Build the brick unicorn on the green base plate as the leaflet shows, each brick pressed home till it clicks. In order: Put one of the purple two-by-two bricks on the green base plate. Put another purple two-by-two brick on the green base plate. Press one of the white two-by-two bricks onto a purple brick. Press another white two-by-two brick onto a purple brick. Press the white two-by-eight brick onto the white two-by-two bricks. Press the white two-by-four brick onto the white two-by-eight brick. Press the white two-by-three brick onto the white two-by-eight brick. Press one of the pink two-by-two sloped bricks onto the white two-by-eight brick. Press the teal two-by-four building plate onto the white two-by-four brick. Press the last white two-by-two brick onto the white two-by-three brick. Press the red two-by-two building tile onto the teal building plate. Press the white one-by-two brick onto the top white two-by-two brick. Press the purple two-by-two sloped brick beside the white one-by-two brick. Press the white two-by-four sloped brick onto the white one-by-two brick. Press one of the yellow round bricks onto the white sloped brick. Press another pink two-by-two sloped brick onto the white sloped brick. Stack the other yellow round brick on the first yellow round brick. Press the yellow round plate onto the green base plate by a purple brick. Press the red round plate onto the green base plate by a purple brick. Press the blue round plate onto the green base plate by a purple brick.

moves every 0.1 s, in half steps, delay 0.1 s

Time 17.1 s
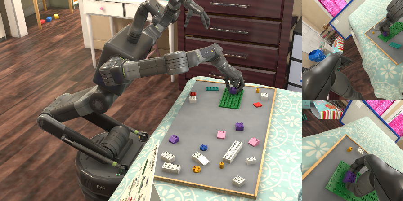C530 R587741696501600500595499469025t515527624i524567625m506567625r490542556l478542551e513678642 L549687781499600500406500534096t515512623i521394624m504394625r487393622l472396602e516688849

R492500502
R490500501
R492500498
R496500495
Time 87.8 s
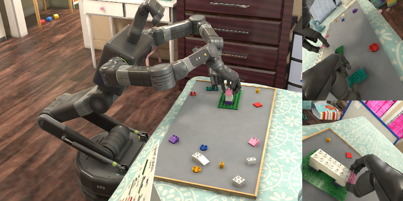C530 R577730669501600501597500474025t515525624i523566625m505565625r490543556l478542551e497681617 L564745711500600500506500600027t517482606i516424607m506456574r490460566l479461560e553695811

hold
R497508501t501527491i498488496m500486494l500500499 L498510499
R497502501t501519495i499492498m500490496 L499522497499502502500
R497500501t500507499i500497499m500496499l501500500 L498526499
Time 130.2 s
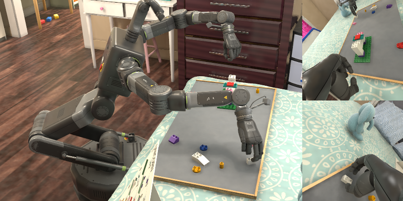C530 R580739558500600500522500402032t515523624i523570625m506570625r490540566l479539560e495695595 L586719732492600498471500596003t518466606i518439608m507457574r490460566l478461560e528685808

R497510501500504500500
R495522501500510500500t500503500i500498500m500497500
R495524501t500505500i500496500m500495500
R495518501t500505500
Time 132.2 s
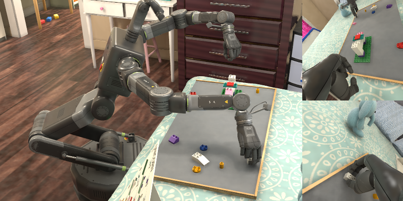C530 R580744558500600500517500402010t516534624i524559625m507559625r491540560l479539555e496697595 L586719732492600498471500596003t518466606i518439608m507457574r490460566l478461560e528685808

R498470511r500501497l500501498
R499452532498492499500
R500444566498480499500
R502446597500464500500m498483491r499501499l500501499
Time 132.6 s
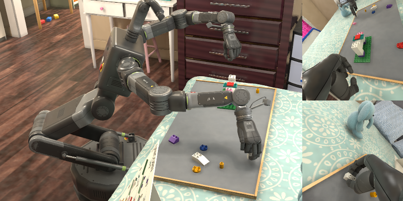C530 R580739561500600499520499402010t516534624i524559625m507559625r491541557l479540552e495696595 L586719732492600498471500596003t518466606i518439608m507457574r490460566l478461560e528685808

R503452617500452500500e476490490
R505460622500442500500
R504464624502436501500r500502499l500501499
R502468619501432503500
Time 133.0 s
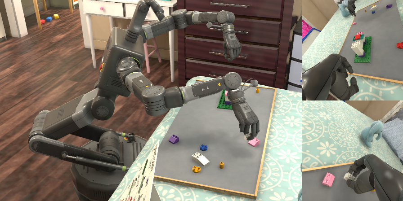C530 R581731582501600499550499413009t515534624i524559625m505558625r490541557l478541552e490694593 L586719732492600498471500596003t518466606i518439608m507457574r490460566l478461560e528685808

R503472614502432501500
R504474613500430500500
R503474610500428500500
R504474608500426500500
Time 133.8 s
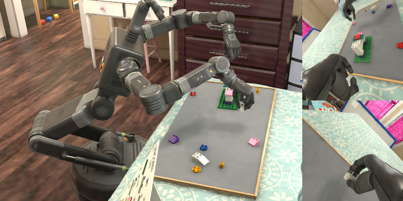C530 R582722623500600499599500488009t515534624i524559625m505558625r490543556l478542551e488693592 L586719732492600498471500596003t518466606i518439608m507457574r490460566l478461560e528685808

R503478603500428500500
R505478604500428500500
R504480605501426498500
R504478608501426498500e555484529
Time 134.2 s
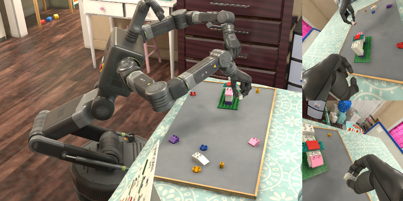C530 R583718643501600498594500535009t515534624i524559625m505558625r490543556l478542551e494691595 L586719732492600498471500596003t518466606i518439608m507457574r490460566l478461560e528685808

R503478610502430501500e561478538
R503478614500430500500
R503478617500432500500
R503482621500434500500
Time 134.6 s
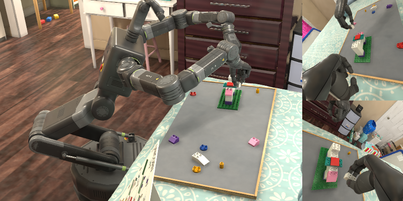C530 R584714664501600499567500574009t515534624i524559625m505558625r490543556l478542551e505688602 L586718732492600498471500596003t518466606i518439608m507457574r490460566l478461560e528685808

R505484625500438500500e582486573
R504490620500448500500
R503496610501458498500
R501508583501472498500
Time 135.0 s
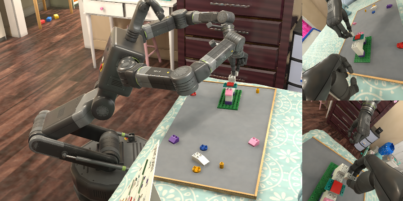C530 R585712687501600499535500594009t516534624i524559625m505558625r490543556l478542551e519685614 L586719732492600498471500596003t518466606i518439608m507457574r490460566l478461560e528684808

R499520551
R499520525500496500500
hold
hold
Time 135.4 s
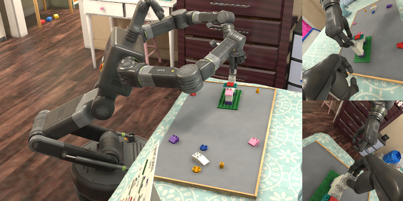C530 R585716696502600500526500597009t516534624i524559625m505558625r490543556l478542551e525687621 L586719732492600498471500596003t518466606i518439608m507457574r490460566l478461560e528684808

hold
hold
R496504502501498498500
R495508504t502530486i497485494m500483490
R496510502
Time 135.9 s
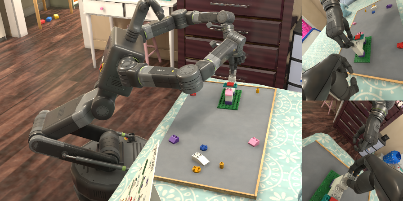C530 R585716696502600500525499597009t515534624i524559625m505558625r490543556l478542551e525687621 L586719732492600498471500596003t518466606i518439608m507457574r490460566l478461560e528684808

R497508501
R499504497t502531486i497485494m504483490
R501502498
R502500501t501531486m502484492
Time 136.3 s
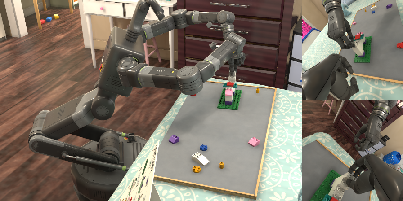C530 R585718696502600500525499597009t517534624i524559625m506557624r490543556l478542551e525688621 L585719732492600498471500596003t518466606i518439608m507457574r490460566l478461560e528684808

R499500506t499531486m497487495
R494500506
R492500505
R492500502i498487495m498485492
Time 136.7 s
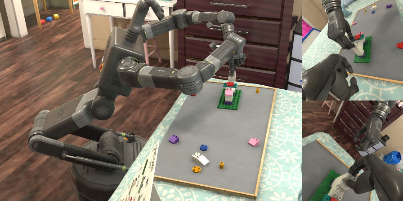C530 R585718696502600500525499597009t516533624i523558624m507558625r490543556l478542551e525688621 L586719732492600498471500596003t518466606i518439608m507457574r490460566l478461560e528684808

R492500498e496498495
R496500495e500496500
R500500496
R503502499
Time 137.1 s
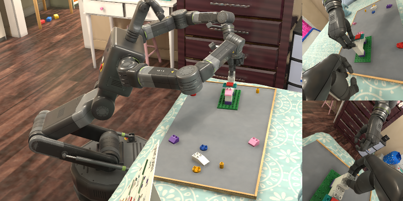C530 R584718696502600500525499597009t516534624i524558625m507558625r490543556l478542551e525688620 L585719732492600498471500596003t518466606i518439608m507457574r490460566l478461560e528685808

R501504503
R500508504
R498512503
R498514503
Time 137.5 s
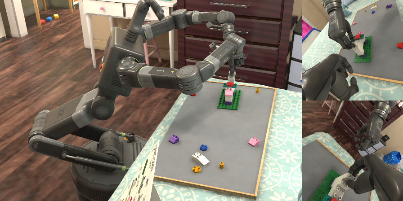C530 R585719696502600500525499597009t516533624i524558625m507558625r490543556l478542551e525688620 L585719732492600498471500596003t518466606i518439608m507457574r490460566l478461560e528684808

R499514502
hold
hold
R499508502 L486488501500494500500
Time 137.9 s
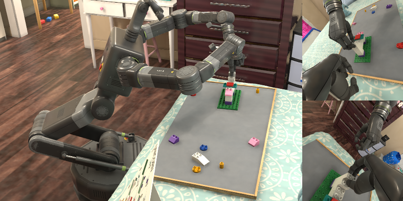C530 R585719696503600501525499597009t516533624i524558624m507557624r490543556l478542551e525688620 L585719732492600498471500596003t518466606i518439608m507457574r490460566l478461560e528685808

R499504502t500525491i498491497m499489495 L472474499500486500500
R499500502t500509498i499497499m500496499 L453456500500472500500
R499498502t500499500i500501500m500501500 L440446498500462500500
Rt500499500 L433442499500458500500
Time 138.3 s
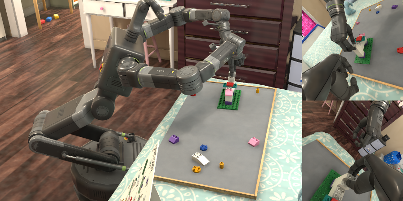C530 R585719696502600500525499597011t516532625i523558625m507558625r490543556l478542551e525688620 L580714732492600497460500591003t518466606i518439608m507457574r490460566l478461560e526682812

R497496501t499499500i500502500m500502500 L437446499500462500500
R497480498t499499500i500503500m500502500 L452458499500472500500
R493462493500502500500t499495499i500506500m500506500r500499501l500499501 L466470498500482500500
R478446475500514500500t500494499i500508500m499508500r500499502l500500503 L481484500e489482503
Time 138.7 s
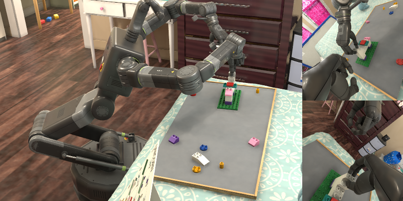C530 R585717696502600500525499597016t516530625i524561625m507561625r490543556l478542551e525688620 L570705731494600495440500580003t518466606i518439608m507457574r490460566l478461560e519672819

R460442454500530500500i500506501r500498506l500499504 L490492501500496500500
R447448437501546498500t500498500r500499504l501498506
R444460431501556498500r500497504
R448474435502554501500r500498503l500499502
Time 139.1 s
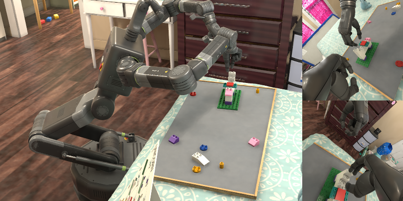C530 R577708687503600500545499589029t515525624i524569626m506568625r490541561l478540556e518684613 L568704731494600495438500578003t518466606i518439608m507457574r490460566l478461560e518669819

R454480444501544503500t500501500r500499503l500500502
R463486456499530502500e455496470 L499498502e502504497
R474488470500520500500
R485494486r500501501
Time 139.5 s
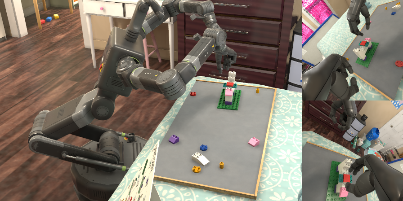C530 R570704676502600500567499574028t515525624i524568626m506568625r490539564l478540559e506683603 L568704731494600495438500578003t518466606i518439608m507457574r490460566l478461560e518669819

R493494496r500501501l501499501
Rr500501501
Rr500500501
hold
B499497496
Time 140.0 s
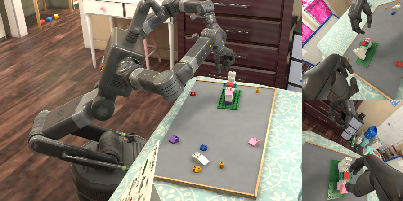C530 R569704675502600500569498572028t515525624i524568626m506568625r490540566l479539560e503683602 L568704731494600495438500578003t518466606i518439608m507457574r490460566l478461560e518669819

B496489483
B490478465
R495498492500500500500 B485468449
B482461438
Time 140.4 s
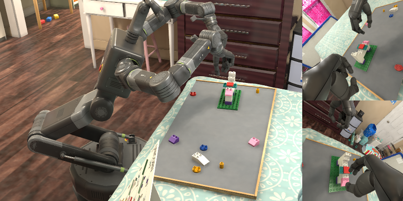C530 R565704666502600499572499569028t515525624i524568626m506568625r490540566l479539560e496683594 L567704722493600495442500581003t518466606i518439608m507457574r490460566l478461560e521669811

B480458433
B481459435
B484464443
B488474458
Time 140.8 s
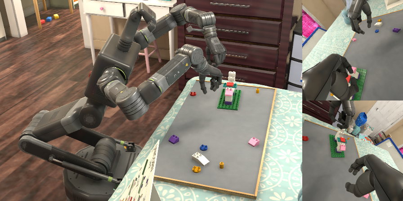C530 R544704623502600499584499555028t515525624i524568626m506568625r490540566l479539560e465683567 L557704677493600497457500590003t518466606i518439608m507457574r490460566l478461560e528669775

B493485476
B498492487
B502489483
B504478467
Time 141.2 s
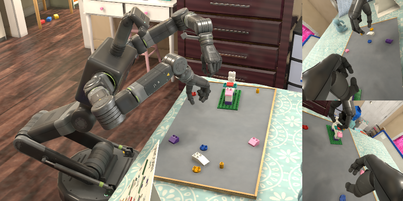C530 R532704605502600499588499548028t515525624i524568626m506568625r490540566l479539560e449683556 L549703659493600497465500594003t518466606i518439608m507457574r490460566l478461560e529669759

R496500488 B505465450
B505457438
B505453432
B505455435
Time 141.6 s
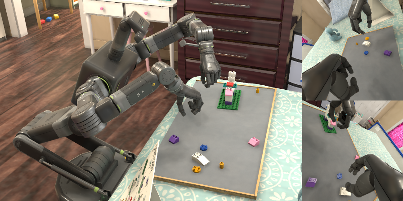C530 R519704578501600499593499536028t515525624i524568626m506568625r490540566l479539560e429683540 L543704629492600498478500597003t518466606i518439608m507457574r490460566l478461560e535669730

B505461443
B504470457
B502483475
hold
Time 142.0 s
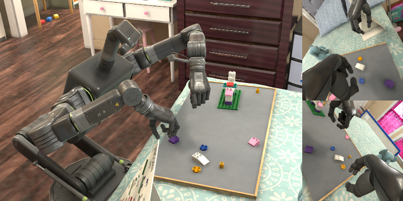C530 R495704544502600499598499520028t515525624i524568626m506568625r490540566l479539560e400683523 L527704591492600500494499600003t518466606i518439608m507457574r490460566l478461560e536669693

hold
hold
hold
hold
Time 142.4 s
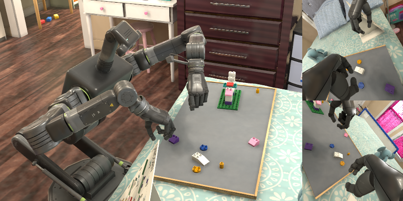C530 R493704544501600498598499519028t515525624i524568626m506568625r490540566l479539560e398683522 L526704590492600499495500600003t518466606i518439608m507457574r490460566l478461560e536669690

hold
hold
hold
Lt500501501i499499501m500500501
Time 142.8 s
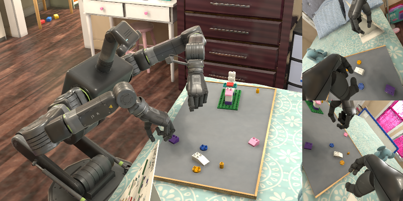C530 R493704542501600499598499519028t515525624i524568626m506568625r490540566l479539560e397683522 L525704588492600500496500600003t518466606i518439608m507457574r490460566l478461560e536669690

R499498502 L499498502t500506507i499491510m499501508
Lt500519516i500476517m498489531
Lt499536516i503463514m497461546
Lt500536509i504466504m500441539
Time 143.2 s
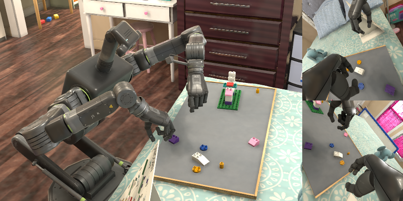C530 R493704543501600498598499519028t515525624i524568626m506568625r490540566l479539560e397683522 L525704589492600500495500600016t518474615i517428620m506457586r490460566l478461560e536669690

Lt499524502i506481499m502449519
Lt498512499
Lt498505499m501490500
Li501500500
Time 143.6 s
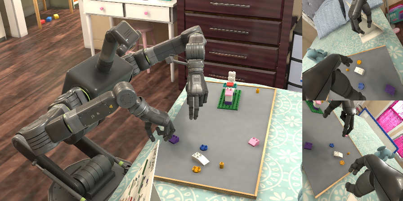C530 R493704543501600498598499519028t515525624i524568626m506568625r490540566l479539560e397683522 L525704589492600500495500600096t517509624i522395624m506399626r490460566l478461560e536669690

L495504504500498500500t499492501i500504501m500505500
L489514510500492500500t499489501i500510501m500511500
L480532518499484497500t500488501i500511501m500511500
L468548525500470496500t500488500i500508499m500511500
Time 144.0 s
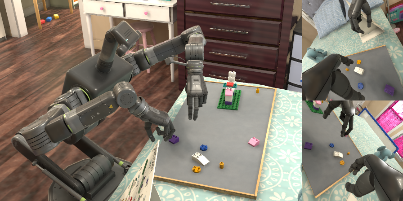C530 R493704543501600499598499519028t515525624i524568626m506568625r490540566l479539560e397683522 L524705589492600500494500600089t515505624i524400626m506400626r490460566l478461560e536669690

L458562531500458496500t500488500i500508499m500511500
L453570535501446494500t500488500i500509500m500512500
L453578535501440494500t500495500i500511500m500512500e478460486
L454580533502438492500t500496500i500505500m500505500
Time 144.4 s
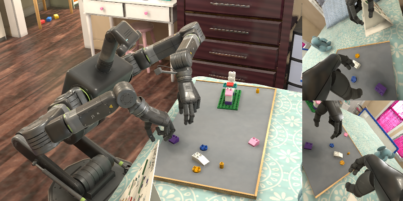C530 R493704543501600499598499519028t515525624i524568626m506568625r490540566l479539560e397683522 L518716594495600499469500595062t515490625i524413626m506414626r490460566l478461560e534665694

L459580529501444494500t500497500i500504500m500504500
L467574524502456497500i500504500
L477564519501470498500t500499500i500501500
L485548512t500495499i500504499m500504499r500500499l501500499e499510467
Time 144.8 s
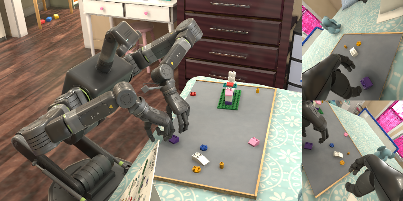C530 R493704542501600499598499519028t515525624i524568626m506568625r490540566l479539560e398683521 L510731599500600499438500579050t515486625i524420626m506422626r490460566l478461560e531660686

L493532507t500499500i500501500m500501500r500499500l501500500
Lm500499500r500500501
Lr500500501
hold
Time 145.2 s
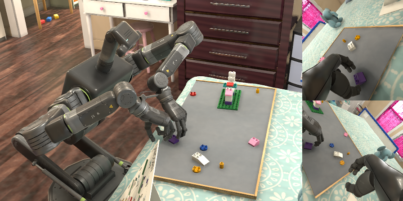C530 R493704543501600498598499519028t515525624i524568626m506568625r490540566l479539560e398683521 L508739600500600500433500574046t515484624i524422625m506423625r490460566l479461560e531662682

hold
L502512501
L503528499t500497500i500503500m500503500
L503534499t500494500i500505500m500505500
L502526501500502500500i500505500m500505500
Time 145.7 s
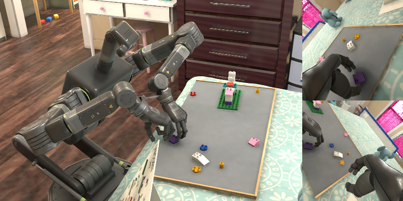C530 R493704543501600498598499519028t515525624i524568626m506568625r490540566l479539560e398683521 L509741600500600500433500574047t515484625i524423626m506422625r490460567l479461560e532663681

L499514502t500495500i500506500m500505500
L498508503t500495500i500506500m500505500
Li500506500m500505500
Lt500495500i500506500m500505500
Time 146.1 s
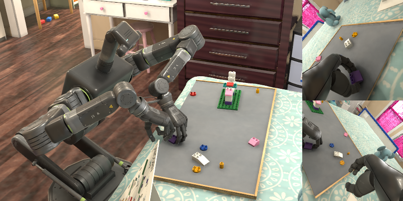C530 R493704543501600498598499519028t515525624i524568626m506568625r490540566l479539560e398683521 L509745600500600500434500575033t515478625i524430626m506429626r490460567l479461560e533666680

Lt500500499i500501500m500505500
Lt500494499i500504499m500503499r500500499
Lt502481495i499510497m500508497r500500497l500500498
L501488503t503469490i498515495m500512494l500500497
